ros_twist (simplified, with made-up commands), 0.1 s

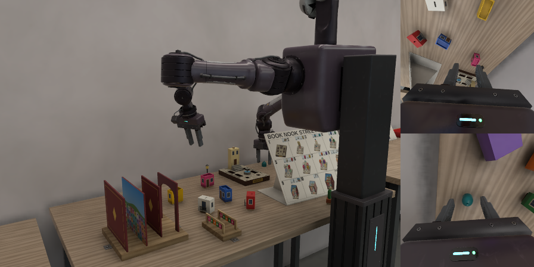R 620 -262 28, -1 0 -100, -95 -32 1, 58. L 430 293 244, 10 -29 -95, 94 34 0, 38. Base. Camera -687 969 532, 83 -52 -19, -53 -85 -2

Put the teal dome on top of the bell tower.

right_twist: {linear: {x: 0.000, y: -0.003, z: -0.037}, angular: {x: 0.00, y: 0.00, z: 0.00}}
right_gripper: {position: 0.050}
left_twist: {linear: {x: 0.000, y: 0.000, z: 0.000}, angular: {x: 0.00, y: 0.00, z: 0.00}}
left_gripper: {position: 0.038}
cmd_vel: {linear: {x: 0.000, y: 0.000}, angular: {z: 0.00}}
